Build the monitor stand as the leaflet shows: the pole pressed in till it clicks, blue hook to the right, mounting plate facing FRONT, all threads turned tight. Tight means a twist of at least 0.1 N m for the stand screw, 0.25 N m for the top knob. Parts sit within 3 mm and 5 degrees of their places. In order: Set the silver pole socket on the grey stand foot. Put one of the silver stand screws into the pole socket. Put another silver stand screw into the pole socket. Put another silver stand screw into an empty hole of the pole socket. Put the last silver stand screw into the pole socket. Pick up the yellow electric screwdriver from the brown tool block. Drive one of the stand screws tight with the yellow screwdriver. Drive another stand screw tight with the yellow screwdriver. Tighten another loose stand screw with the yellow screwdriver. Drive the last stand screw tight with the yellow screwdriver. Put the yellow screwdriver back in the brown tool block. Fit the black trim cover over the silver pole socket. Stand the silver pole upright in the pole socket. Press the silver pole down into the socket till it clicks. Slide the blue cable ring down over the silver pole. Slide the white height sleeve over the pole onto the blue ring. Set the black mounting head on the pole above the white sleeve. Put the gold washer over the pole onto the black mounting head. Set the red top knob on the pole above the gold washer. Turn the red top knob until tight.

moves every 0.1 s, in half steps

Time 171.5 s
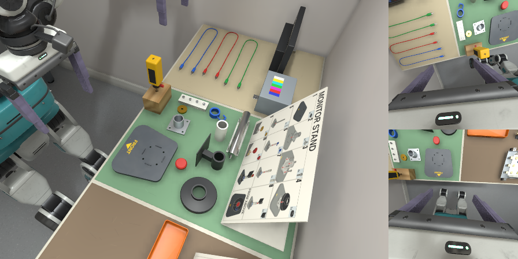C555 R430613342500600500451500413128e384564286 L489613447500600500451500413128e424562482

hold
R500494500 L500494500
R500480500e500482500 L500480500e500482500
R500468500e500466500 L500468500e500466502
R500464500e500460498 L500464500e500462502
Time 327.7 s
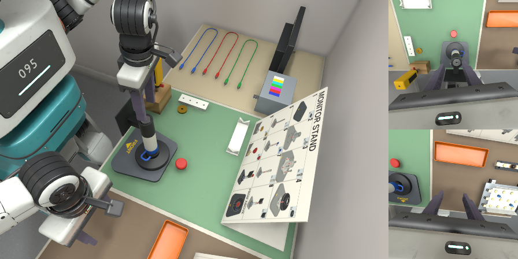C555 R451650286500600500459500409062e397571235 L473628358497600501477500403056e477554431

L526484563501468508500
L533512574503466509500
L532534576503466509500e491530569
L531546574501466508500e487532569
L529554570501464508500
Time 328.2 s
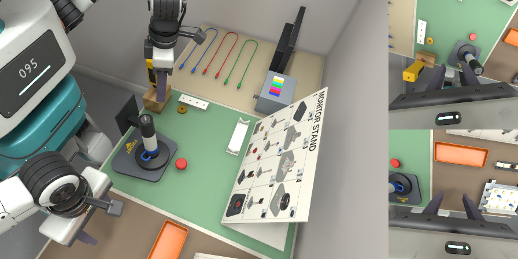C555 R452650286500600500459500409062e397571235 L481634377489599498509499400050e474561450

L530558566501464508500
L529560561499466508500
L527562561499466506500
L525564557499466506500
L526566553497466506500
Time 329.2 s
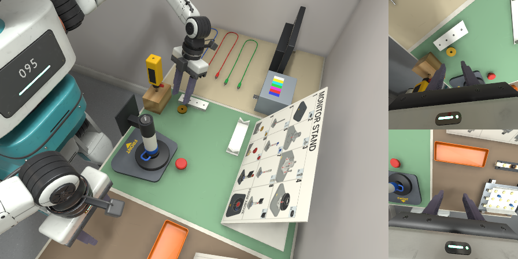C555 R452650286500600500459500409062e397571235 L495673406480596481569500428050e464587475

L510578516495470503500
L505556507498480502500
L502536502
L500516500498498500500
L500504500
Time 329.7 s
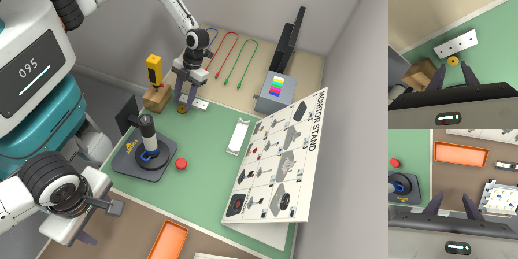C555 R452650286500600500459500409062e397571235 L495684407481595477578500437050e463592476

hold
hold
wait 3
L500506498
L500514498
L500522500
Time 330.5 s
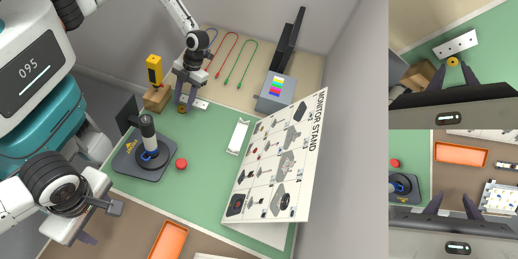C555 R452650286500600500459500409062e397571235 L495686407481595477577500437050e463592476

L500524500
L500522500
L500516500e502512500
Le500510500
hold
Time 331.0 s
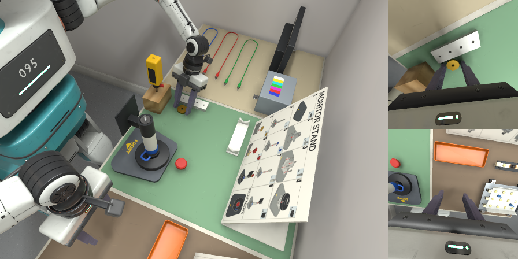C555 R452650286500600500459500409062e397571235 L495690407481595477578500437050e464594475

hold
L500500500500500500460
L500500500500500500460
L500500500500500500460
hold
L500500500500500500490
L500500500500500500490
L500500500500500500490
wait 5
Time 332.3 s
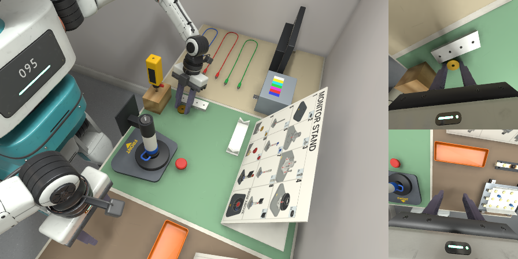C555 R452650286500600500459500409062e397571235 L495690407481595477577500437039e464594475

L500486498
L501470496
L506446485500502500500
L513426472500504500500
L515416456502506500500
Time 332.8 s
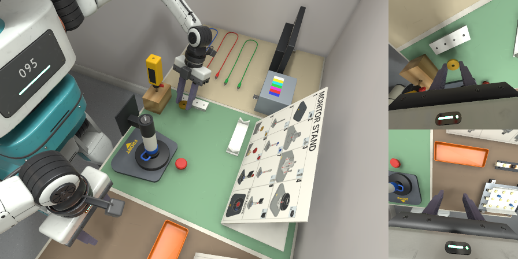C555 R452650286500600500459500409062e397571235 L497677402481596477576500435039e464592475

L513414443500506500500
L508414438500506500500
L500416437500506500500e528464462
L493420440500506500500e524462463
L489426444500506500500e520466467
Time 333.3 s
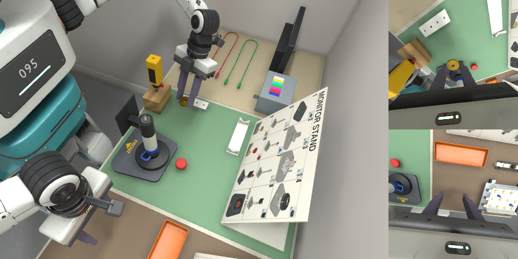C555 R452650286500600500459500409062e397571235 L498654386480596479572500431039e472583465

L484432449500506502500e517470468
L479436452498506502500e513470472
L471432451498506500500
L462428445500506500500
L450428443500506500500
